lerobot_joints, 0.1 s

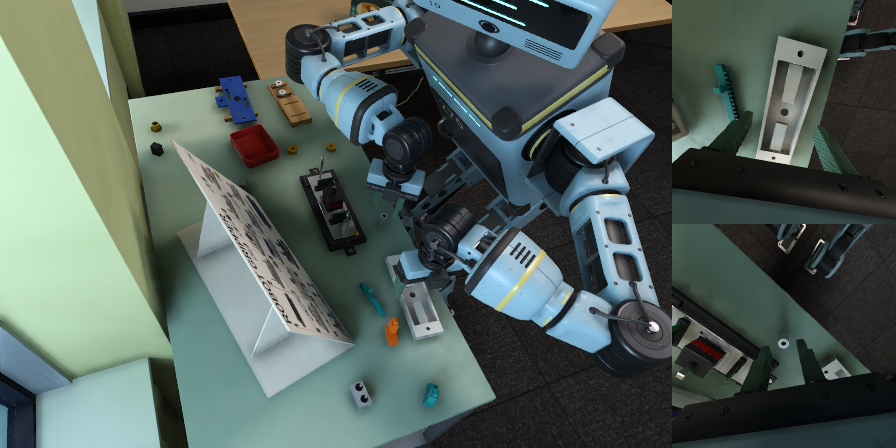R joints 122 1 -90 109 -91 90 60, 349 72 69, 0 0 -100, -74 68 0, 34. L joints 115 65 -86 134 86 -90 -34, 383 263 50, 0 -1 -100, -98 22 -1, 82. Torso joints 327. Base. Camera 801 544 874, -33 -48 -81, -89 46 9
{"right_j1.pos": 122.0, "right_j2.pos": 1.3, "right_j3.pos": -90.1, "right_j4.pos": 108.5, "right_j5.pos": -90.6, "right_j6.pos": 90.2, "right_j7.pos": 59.8, "right_grip.pos": 31, "left_j1.pos": 114.5, "left_j2.pos": 64.9, "left_j3.pos": -85.6, "left_j4.pos": 134.1, "left_j5.pos": 85.6, "left_j6.pos": -89.9, "left_j7.pos": -33.6, "left_grip.pos": 74, "t1.pos": 326.8, "forward.pos": 0.0, "left.pos": 0.0, "turn_left.pos": 0.0}

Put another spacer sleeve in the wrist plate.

{"right_j1.pos": 120.4, "right_j2.pos": 1.4, "right_j3.pos": -91.9, "right_j4.pos": 108.3, "right_j5.pos": -92.7, "right_j6.pos": 89.0, "right_j7.pos": 59.6, "right_grip.pos": 31, "left_j1.pos": 114.5, "left_j2.pos": 64.9, "left_j3.pos": -85.6, "left_j4.pos": 134.2, "left_j5.pos": 85.6, "left_j6.pos": -89.9, "left_j7.pos": -33.6, "left_grip.pos": 74, "t1.pos": 326.8, "forward.pos": 0.0, "left.pos": 0.0, "turn_left.pos": 0.0}
